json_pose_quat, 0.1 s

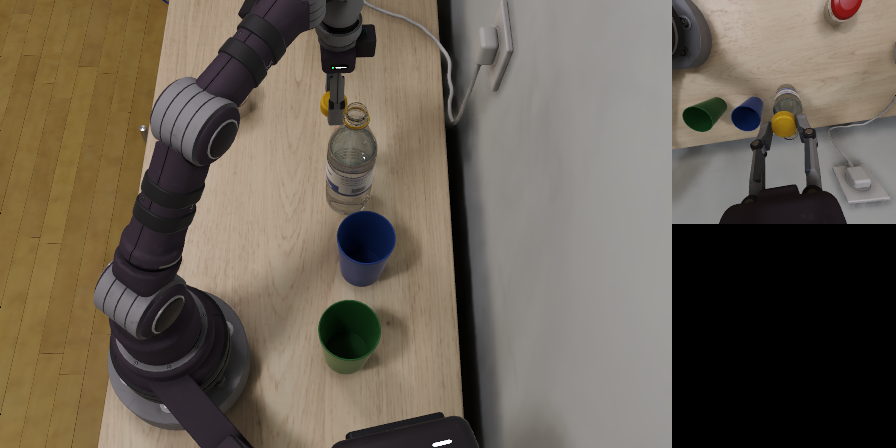R 300 45 242, 0 0 -100, 64 76 0, 31. Camera -42 -278 879, 33 29 -90, 72 -70 4
{"arm": {"position": [0.300, 0.045, 0.242], "rotation": [0.001, 0.343, 0.939, 0.002], "gripper": 0.031}}

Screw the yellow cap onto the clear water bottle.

{"arm": {"position": [0.311, 0.037, 0.241], "gripper": 0.000}}
